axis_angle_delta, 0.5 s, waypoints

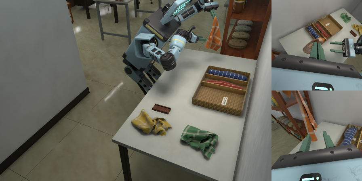R 467 -28 1064, 71 64 -31, 67 -74 1, 42. L 510 100 1199, 51 -57 -64, -75 -67 -1, 2. Base. Camera 811 -1714 1825, -41 69 -60, 88 47 -7

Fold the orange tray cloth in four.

right position: 3.4 3.0 -1.9; gripper: 3.0
left gripper: 0.0
base: 0.0 0.0 0.0
